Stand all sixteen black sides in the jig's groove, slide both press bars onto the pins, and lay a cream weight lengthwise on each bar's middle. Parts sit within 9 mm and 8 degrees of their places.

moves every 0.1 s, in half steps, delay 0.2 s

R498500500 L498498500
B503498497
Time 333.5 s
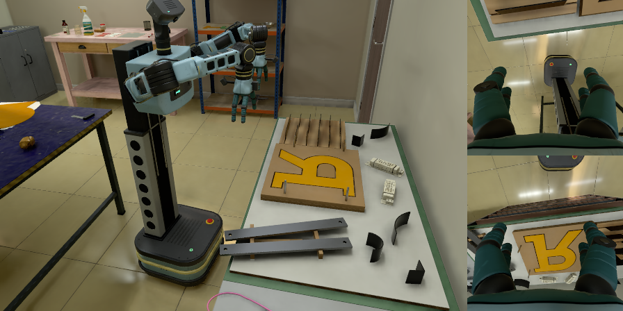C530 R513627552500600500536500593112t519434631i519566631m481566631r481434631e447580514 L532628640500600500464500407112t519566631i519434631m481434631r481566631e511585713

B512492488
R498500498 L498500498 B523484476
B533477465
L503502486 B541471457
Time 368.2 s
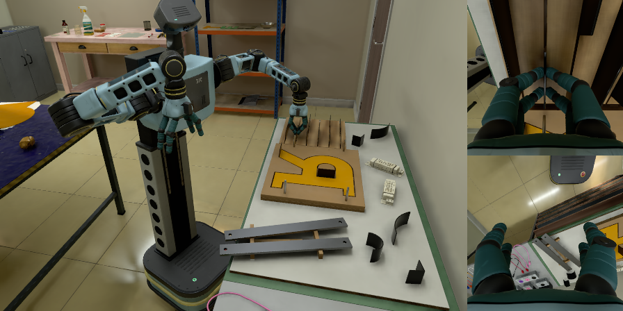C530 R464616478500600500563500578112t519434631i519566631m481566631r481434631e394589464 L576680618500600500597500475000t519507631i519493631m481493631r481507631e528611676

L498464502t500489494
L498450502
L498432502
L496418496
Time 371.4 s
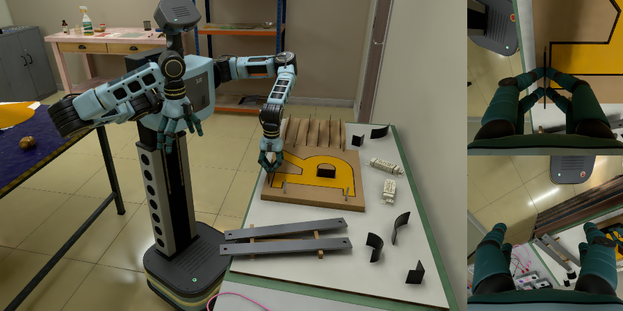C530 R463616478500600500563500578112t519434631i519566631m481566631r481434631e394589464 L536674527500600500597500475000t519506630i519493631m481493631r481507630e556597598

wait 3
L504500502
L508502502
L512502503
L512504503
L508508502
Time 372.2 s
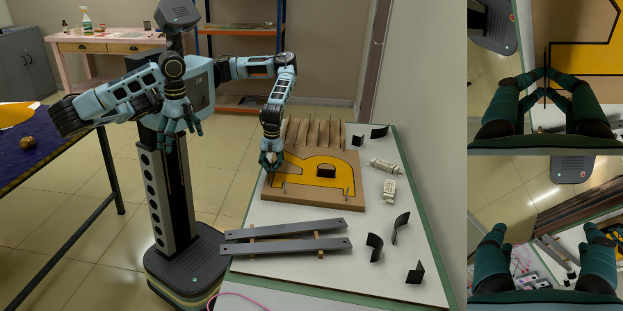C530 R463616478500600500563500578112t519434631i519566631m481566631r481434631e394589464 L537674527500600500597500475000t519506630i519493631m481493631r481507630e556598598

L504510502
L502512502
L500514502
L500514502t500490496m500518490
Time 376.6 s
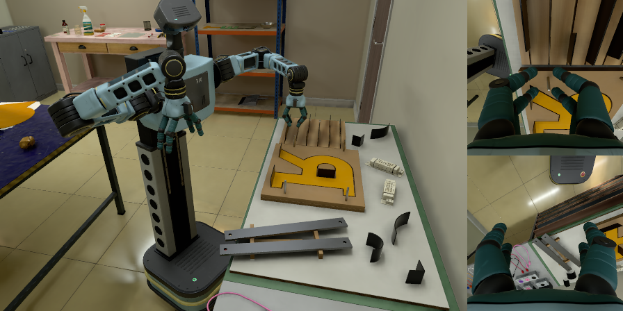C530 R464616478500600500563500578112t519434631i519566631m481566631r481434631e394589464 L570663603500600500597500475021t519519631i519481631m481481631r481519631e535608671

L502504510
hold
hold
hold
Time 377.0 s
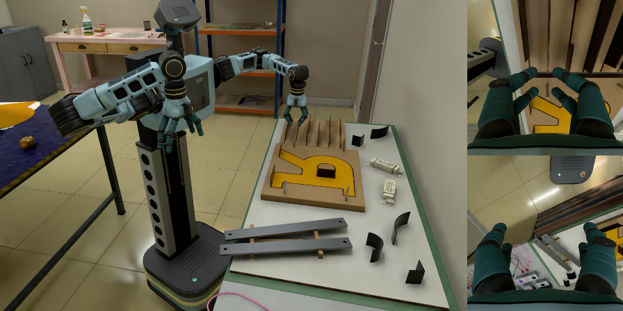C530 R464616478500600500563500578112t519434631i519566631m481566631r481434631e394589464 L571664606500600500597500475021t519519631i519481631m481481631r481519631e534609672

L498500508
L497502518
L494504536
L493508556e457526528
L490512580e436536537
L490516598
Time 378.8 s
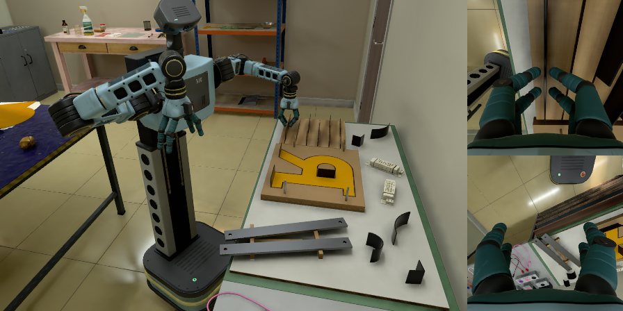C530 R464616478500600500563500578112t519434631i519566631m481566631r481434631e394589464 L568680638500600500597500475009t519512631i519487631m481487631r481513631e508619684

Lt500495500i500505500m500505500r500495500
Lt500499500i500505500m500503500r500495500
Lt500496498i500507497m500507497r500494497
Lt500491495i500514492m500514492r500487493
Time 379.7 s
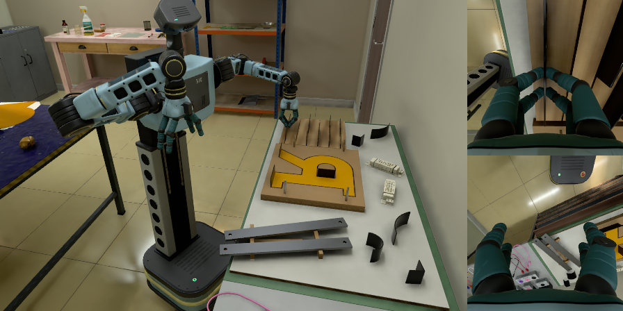C530 R464616478500600500563500578112t519434631i519566631m481566631r481434631e394589464 L568680638500600500597500475000t519506630i519493631m481493631r481507630e508619684

L498452502
L498434502e498504500
L498420496e506502498
L499416482500506500500e520498495
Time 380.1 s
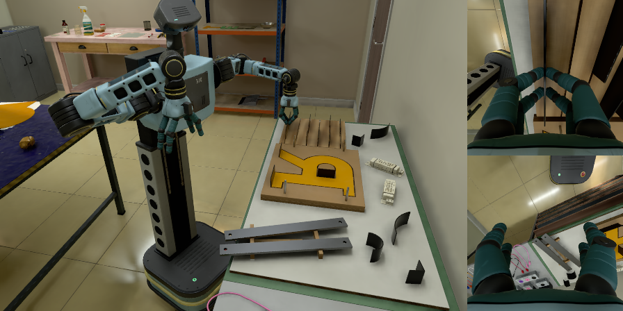C530 R464616478500600500563500578112t519434631i519566631m481566631r481434631e394589464 L568675638500600500597500475000t519506630i519493631m481493631r481507630e507618684

L500422460500516500500e538492490
L501440426500528500500e561484483
L502458400500538500500
L503476380500544500500
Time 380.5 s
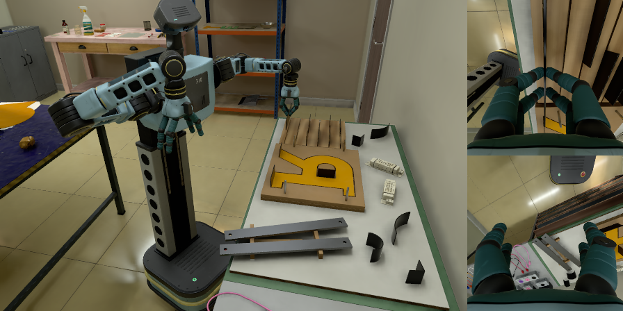C530 R464616478500600500563500578112t519434631i519566631m481566631r481434631e394589464 L569662634500600500596500470000t519506630i519493631m481493631r481507630e512618683

L504488372500548500500
L504496368500550500500
L504498366498550500500
L504500366498550502500
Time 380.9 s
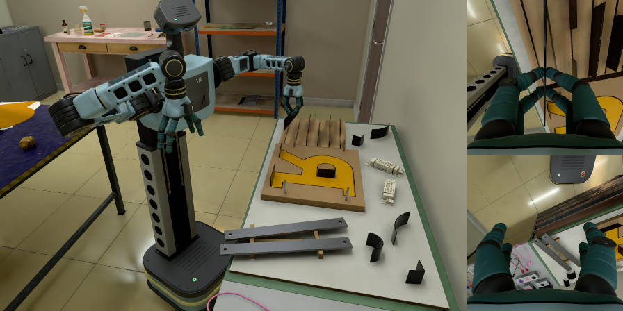C530 R464616478500600500563500578112t519434631i519566631m481566631r481434631e394589464 L570658616500600501586500448000t519506630i519493631m481493631r481507630e528611676

L502500366498550502500
L502500366498550500500
L504500364498550500500
L504500364498550500500e567454387
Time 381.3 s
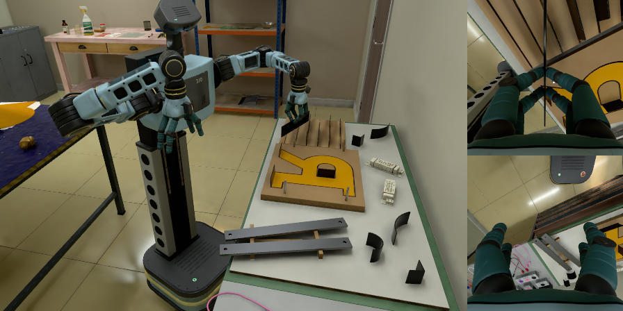C530 R464616478500600500563500578112t519434631i519566631m481566631r481434631e394589464 L571658594499600501568501427000t519506630i519493631m481493631r481507630e544603662

L504500364496550500500
L504498366496550498500
L504498366498550498500
L504500366498550500500
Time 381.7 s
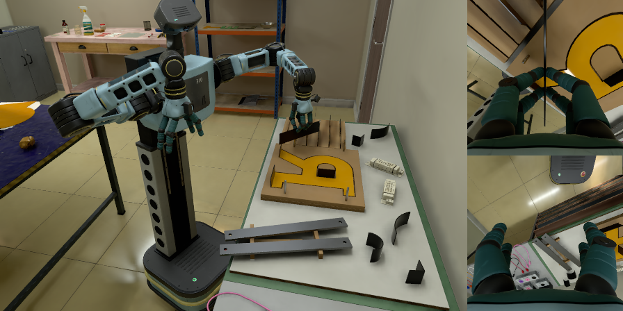C530 R464616478500600500563500578112t519434631i519566631m481566631r481434631e394589464 L572658572499600501545501411000t519506630i519493631m481493631r481507630e554596643

L506500366498550500500
L506500366496550500500
L504500364496550500500
L504504366496550498500
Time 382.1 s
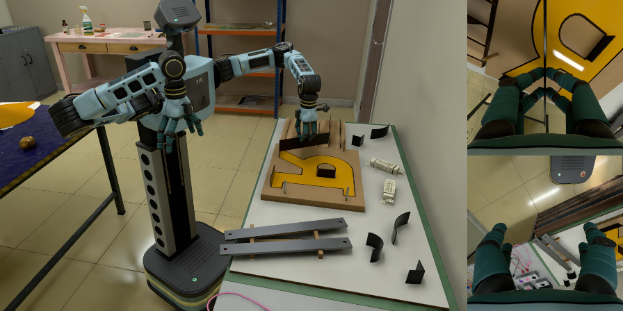C530 R464616478500600500563500578112t519434631i519566631m481566631r481434631e394589464 L573658550499600502519502402000t519506630i519493631m481493631r481507630e558594622

L504510368496550498500
L505524380498546498500
L505538396498540498500
L503558430498526498500
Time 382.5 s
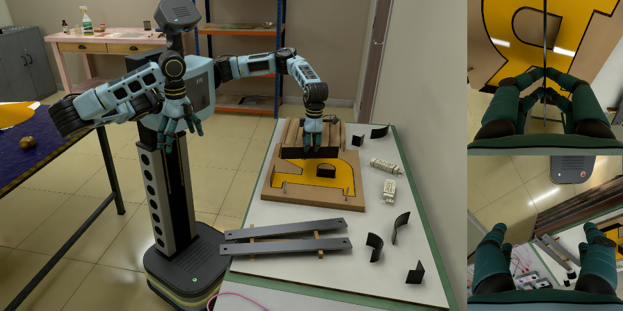C530 R464616478500600500563500578112t519434631i519566631m481566631r481434631e394589464 L574659529499600501491501400000t519506630i519493631m481493631r481507630e556596600

L502568462
L503564486496506498500
L502552498
L502534502498502500500
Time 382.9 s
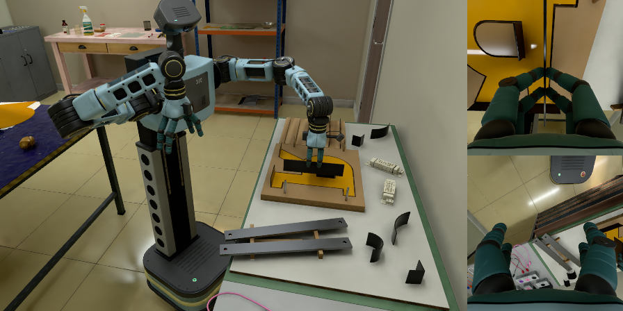C530 R463616478500600500563500578112t519434631i519566631m481566631r481434631e394589464 L574668517500600501477501403000t519506630i519493631m481493631r481507630e553602589

L500520502
hold
hold
L500500504
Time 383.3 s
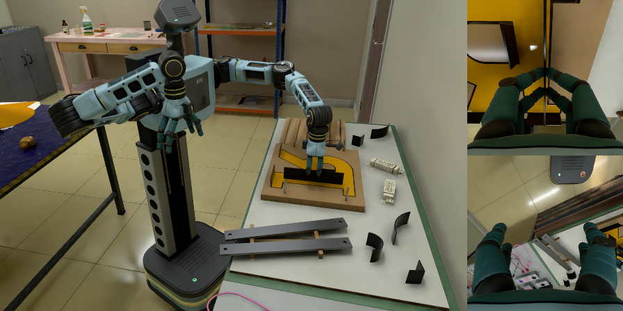C530 R464616478500600500563500578112t519434631i519566631m481566631r481434631e394589464 L575673517500600500475500403000t519506630i519493631m481493631r481507630e553605589

hold
hold
hold
Lt500490496
hold
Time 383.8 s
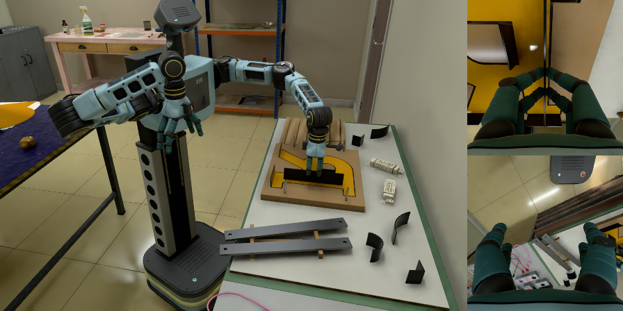C530 R464616478500600500563500578112t519434631i519566631m481566631r481434631e394589464 L575674517500600500475500403000t519506630i519493631m481493631r481507630e553605589

L498500500
L496500496
L496502492
L496504490
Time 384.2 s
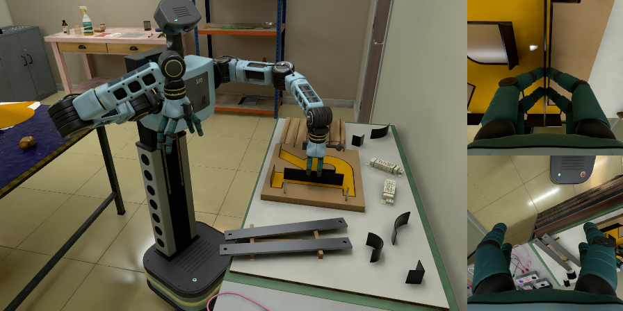C530 R464616478500600500563500578112t519434631i519566631m481566631r481434631e394589464 L575674516500600500476500403000t519507631i519493631m481493631r481507630e552605588

L496508494
L498510498
L500512502
L500512502
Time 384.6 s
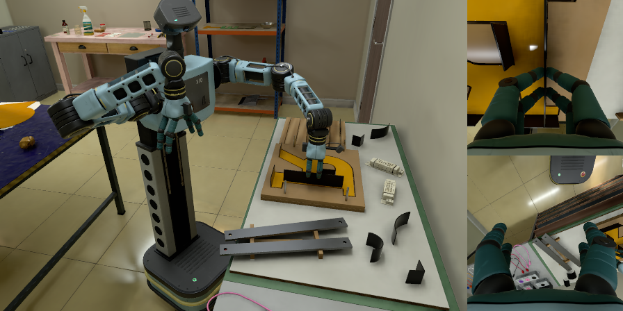C530 R464616478500600500563500578112t519434631i519566631m481566631r481434631e394589464 L574675515500600500475500403000t519507631i519493631m481493631r481507630e552606587

L500514502
L498514502
L498514502
L498514504
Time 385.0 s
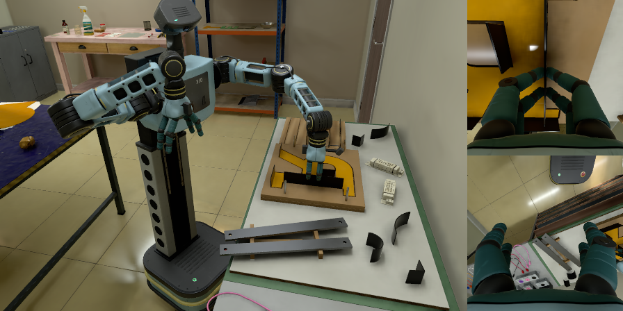C530 R464616478500600500563500578112t519434631i519566631m481566631r481434631e394589464 L574678515500600500476500403000t519507631i519493631m481493631r481507630e551607586

hold
hold
hold
L500500502
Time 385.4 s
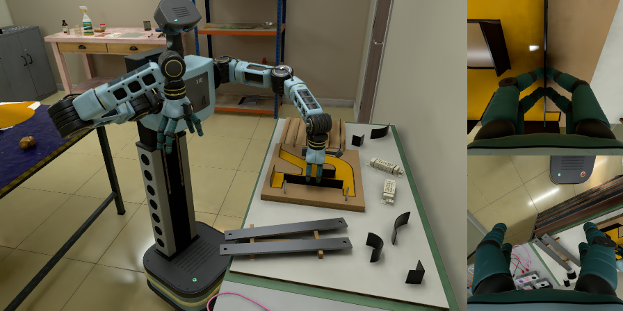C530 R464616478500600500563500578112t519434631i519566631m481566631r481434631e394589464 L574679515500600500475500403000t519507631i519493631m481493631r481507630e551608586

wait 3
Lt500494497i500510495m500510495r500490495
Lt500499500i500501500m500501500r500499500
Lt500502500i500498500m500498500r500502500
Lt500504500i500496500m500496500r500504500
Lt500507500i500493500m500493500r500507500
Lt500507500i500493500r500507500
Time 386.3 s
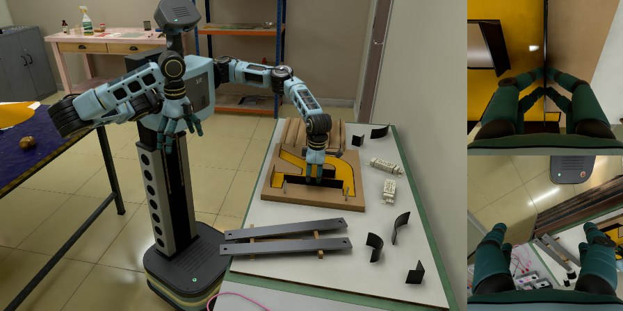C530 R463616478500600500563500578112t519434631i519566631m481566631r481434631e394589464 L574679515500600500475500403001t519508631i519491631m481491631r481509631e551608586

Li500496500r500505500
Lt500502500
L498496504t500503500i500498500m500497500r500503500
L498490504t500502500
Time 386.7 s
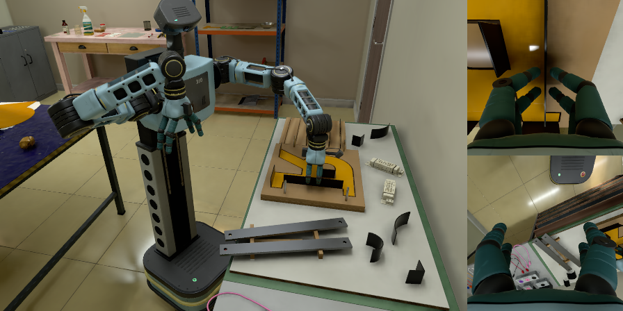C530 R464616478500600500563500578112t519434631i519566631m481566631r481434631e394589464 L574680515500600500475500403014t519515631i519485631m481485631r481515631e551608586

L498482504i500498500
L500470502
L500460502
L500446502
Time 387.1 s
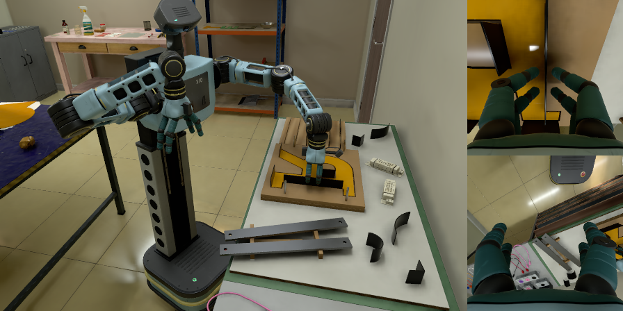C530 R464616478500600500563500578112t519434631i519566631m481566631r481434631e394589464 L574678515500600500475500403018t519517631i519483631m481483631r481517631e551607586

L500438504
L498438504
L500444504
L498458504
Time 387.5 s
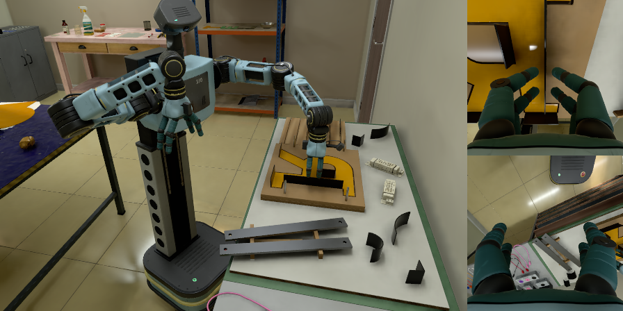C530 R464616478500600500563500578112t519434631i519566631m481566631r481434631e394589464 L574670515500600500475500403019t519517631i519483631m481482631r481518631e552603587

L500472502
Le496490496
L500492502
hold
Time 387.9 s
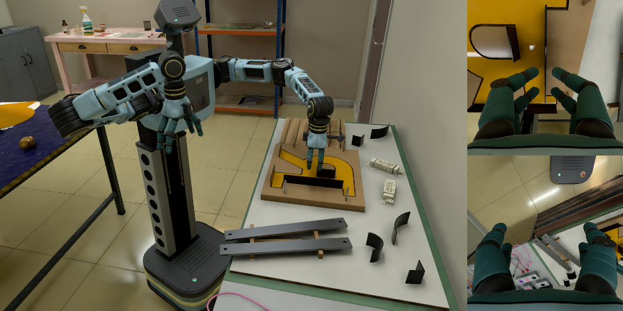C530 R463616478500600500563500578112t519434631i519566631m481566631r481434631e394589464 L574663515500600500475500403019t519517631i519483631m481482631r481518631e552600588

hold
hold
L498500504
hold
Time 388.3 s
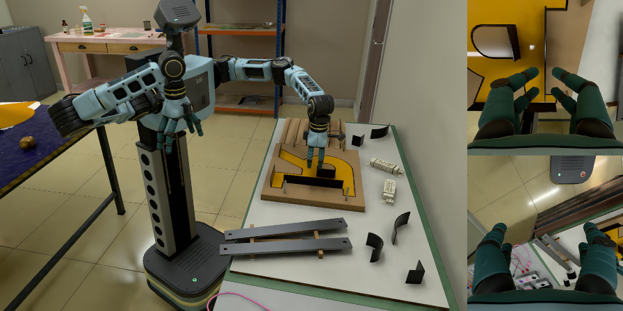C530 R464616478500600500563500578112t519434631i519566631m481566631r481434631e394589464 L574663515500600500475500403019t519517631i519483631m481482631r481518631e552599588

B501500498
B503500491
B507500480
B511499469
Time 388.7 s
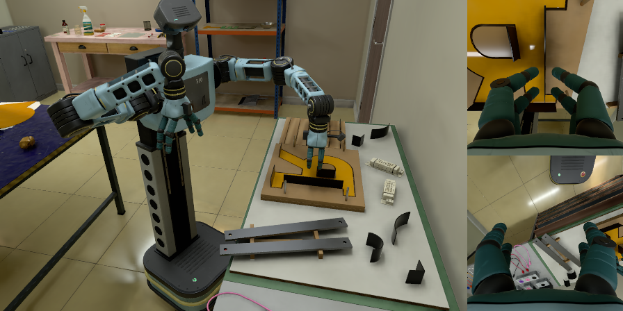C530 R463616478500600500563500577112t519434631i519566631m481566631r481434631e393589464 L574663513500600500474500403019t519517631i519483631m481482631r481518631e552599586

B514498459
B517498450
B520498441
B523498434
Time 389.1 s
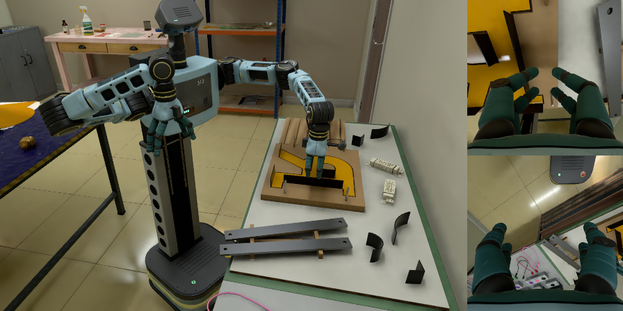C530 R454616471500600500572500569112t519434631i519566631m481566631r481434631e384589466 L569663494500600500463500407019t519517631i519483631m481482631r481518631e556599569

B524497429
B526497425
B527497422
B527497420
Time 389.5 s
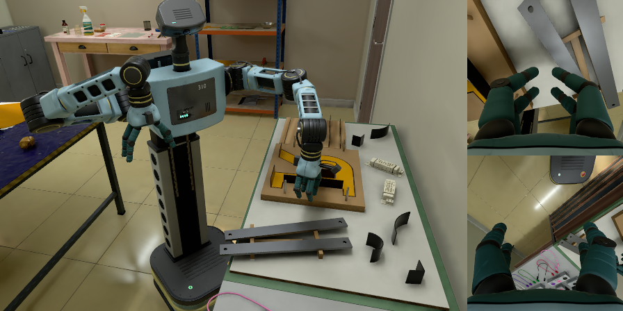C530 R438616463500600500585500553112t519434631i519566631m481566631r481434631e367589473 L554663461500600500445500417019t519517631i519483631m481482631r481518631e557599537

B526496421
B526497424
B525497428
B523497433
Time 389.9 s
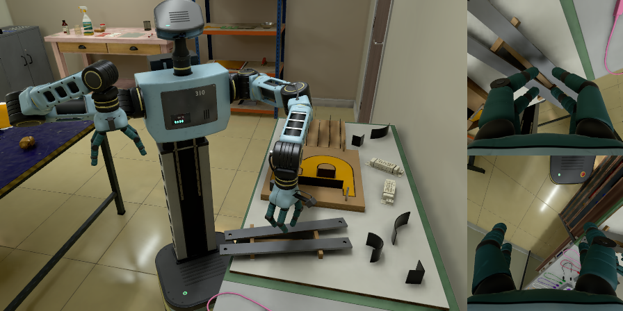C530 R417616458500600500595500531112t519434631i519566631m481566631r481434631e351589484 L530663429500600501427500432019t519517631i519483631m481482631r481518631e551599502

B521498440
B518498448
B515499457
B511499467
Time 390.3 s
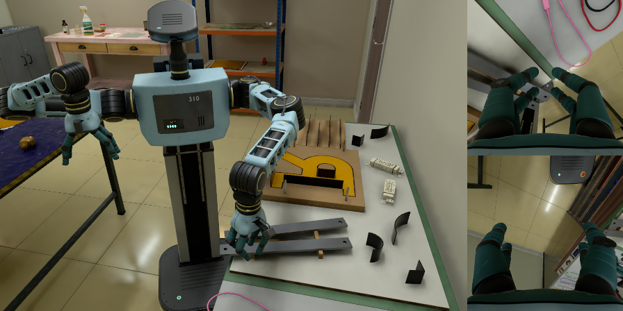C530 R401616458500600500599500513112t519434631i519566631m481566631r481434631e341589496 L506663408500600501415500447019t519517631i519483631m481482631r481518631e540599476

B507499477
B504499488
hold
hold
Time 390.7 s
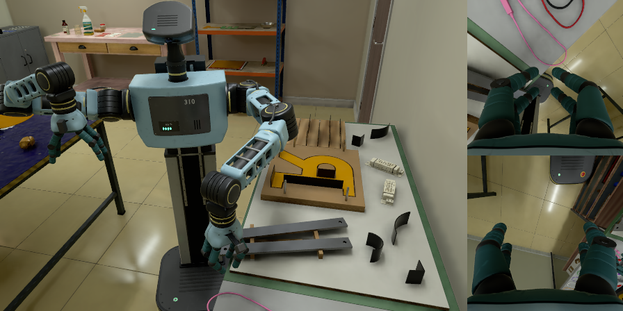C530 R394616459500600500600500506112t519434631i519566631m481566631r481434631e337589501 L495663401500600501412500453019t519517631i519483631m481482631r481518631e535599467

hold
hold
hold
L508498506500496500500t500501500i500498500m500499500r500501500
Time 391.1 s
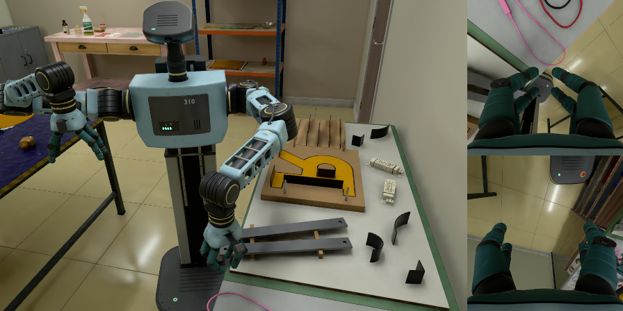C530 R394616459500600500600500506112t519434631i519566631m481566631r481434631e337589501 L496663401500600500412500453019t519517631i519483631m481482631r481518631e535599467

L518498511500492500500
L533498520500486500500t500501500
L549500528500480500500m500499500
L568500537500470500500
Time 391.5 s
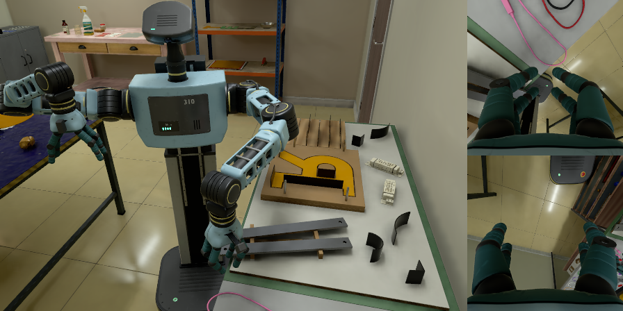C530 R394616459500600500600500506112t519434631i519566631m481566631r481434631e337589501 L497663402500600500413500450021t519518631i519481631m481482631r481518631e537599468

L584500546500462500500
L596498554500456500500
L603498559500452500500
L609500561502450500500
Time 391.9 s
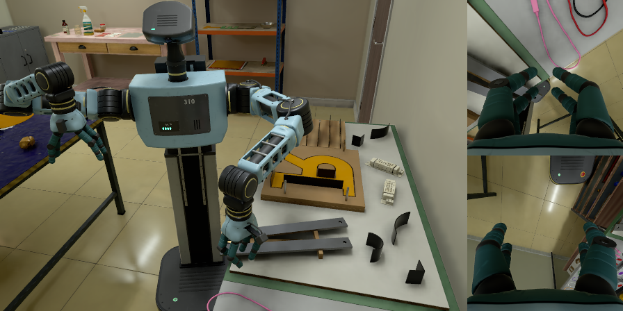C530 R394616459500600500600500506112t519434631i519566631m481566631r481434631e337589501 L510663409500600500424500435022t519519631i519481631m481481631r481519631e550597473

L611500561502450500500
L609500561502448500500
L609500561502448500500
L609498561502448500500
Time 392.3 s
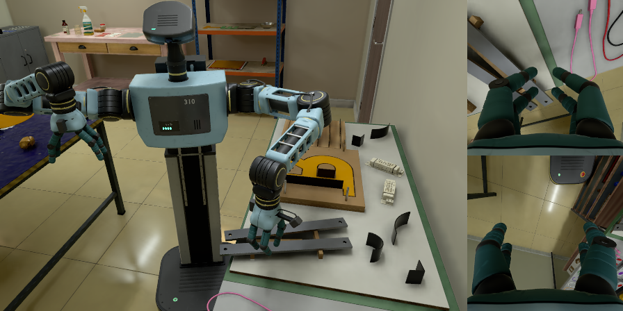C530 R394616459500600500600500506112t519434631i519566631m481566631r481434631e337589501 L527663418500600500446500416022t519519631i519481631m481481631r481519631e565597484

L609498561502450500500e559502579
L609500561500450500500
L609500561500450500500
L609500561502448500500
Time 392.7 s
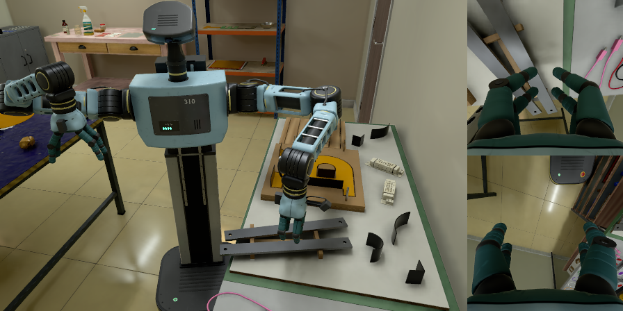C530 R394616459500600500600500506112t519434631i519566631m481566631r481434631e337589501 L545663428499600500472500404022t519519631i519481631m481481631r481519631e575598498

L609498561502448500500
L607498559502448498500
L607500559500450498500
L607500561500450498500
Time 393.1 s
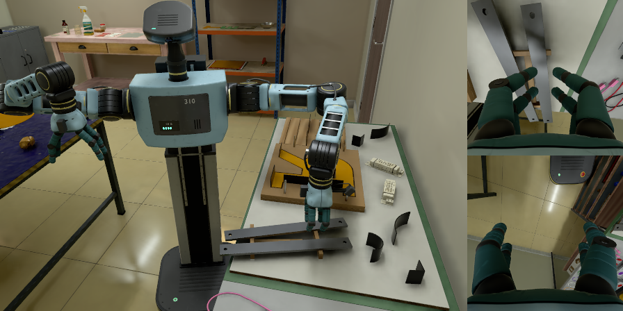C530 R394616459500600500600500506112t519434631i519566631m481566631r481434631e337589501 L563663437499600500501500400022t519519631i519481631m481481631r481519631e582601511

L607500561500450498500
L607500561502450498500
L607500561502450500500
L609500561502448500500
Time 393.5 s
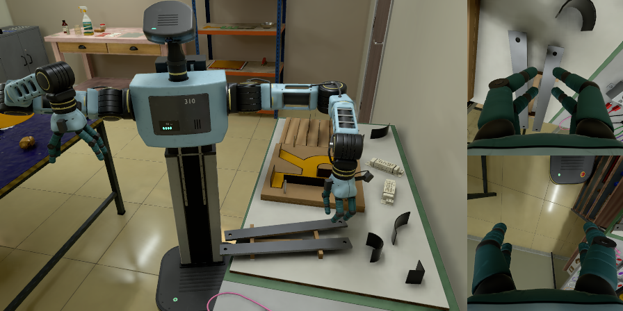C530 R394616459500600500600500506112t519434631i519566631m481566631r481434631e337589501 L580663447500600500528500404022t519519631i519481631m481481631r481519631e585604523

L607498559500450500500
L605498559500450498500
L602498557500452498500
L592500552500456498500
